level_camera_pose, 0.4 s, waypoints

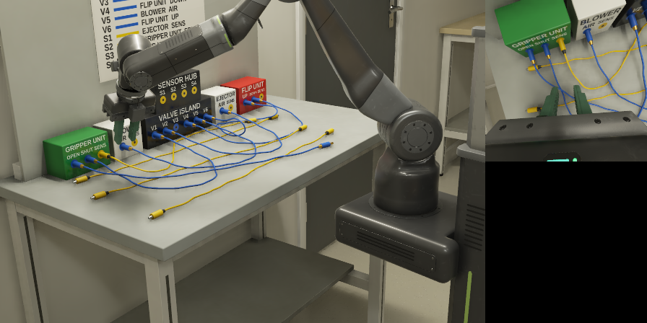R -295 477 1494, -24 92 32, 79 0 61, 26. Base. Camera 589, -1 35 94, 100 4 0
R426619624476592532579500561026 B500500500

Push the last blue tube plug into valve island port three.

R460619634492592539598500520026
